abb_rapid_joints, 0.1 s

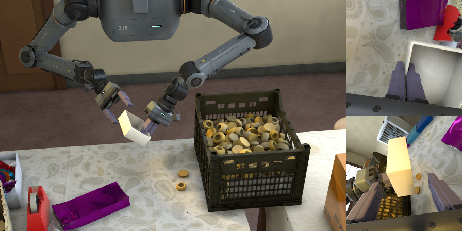R joints -20 44 -37 140 18 -28 -112, 383 -98 224, 83 47 -28, 12 -66 -75, 80. L joints 88 34 -115 112 -23 -14 -10, 467 -20 175, 26 -62 -74, 13 -73 67, 6. Torso joints 421. Camera 1982 -47 1284, -82 7 -56, 10 100 -1
T_ROB_R: MoveAbsJ [-20.1,44.0,-37.0,139.9,17.8,-27.8,-112.4], vmax, fine, tool0;
T_ROB_R: g_MoveTo 79.6;
T_ROB_L: MoveAbsJ [88.1,34.2,-114.6,111.8,-23.0,-13.6,-10.3], vmax, fine, tool0;
T_ROB_L: g_MoveTo 6.3;
Set_torso [421.1];

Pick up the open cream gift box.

T_ROB_R: MoveAbsJ [-19.6,43.9,-37.0,139.5,17.4,-27.9,-112.0], vmax, fine, tool0;
T_ROB_L: g_MoveTo 0.0;
